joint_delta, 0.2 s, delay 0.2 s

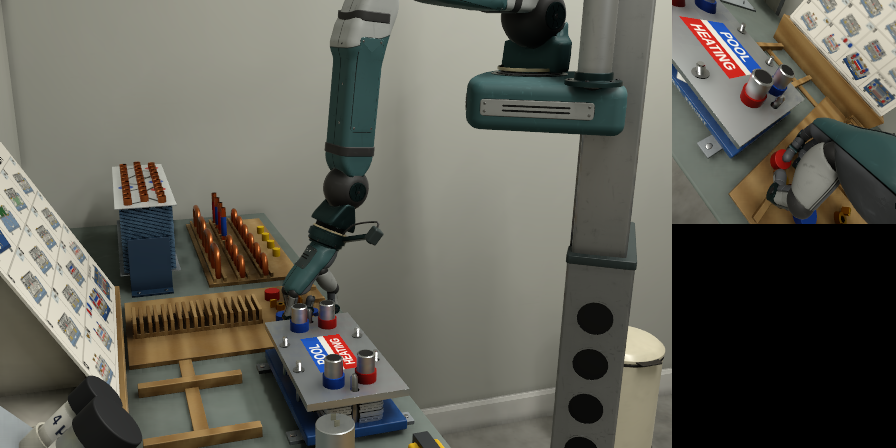R joints -52 71 103 -19 4, 338 387 17, -16 -13 -98, 65 73 -21, 6, tips 18 32 106, 18 62 107, 6 44 74. Torso joints 841. Base. Camera -93 1444 526, 34 -90 -28, -94 -35 0

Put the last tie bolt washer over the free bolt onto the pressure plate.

R498475514511499501t500500500i500500501m500500500 B500500500
